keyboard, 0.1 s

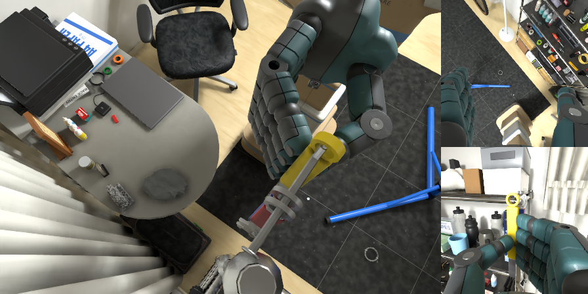R 87 284 98, -35 1 -93, -93 0 35, 3, tips 0 -15 177, 43 13 182, 14 13 182, -14 13 182, -43 13 182. L 765 463 148, 6 91 -41, -96 -6 -27, 156, tips 0 97 180, 43 -93 183, 14 -93 183, -14 -93 183, -43 -93 183. Camera 1350, 2 94 34, 100 -2 0

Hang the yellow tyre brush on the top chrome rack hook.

R> a2 f1 s2 x3
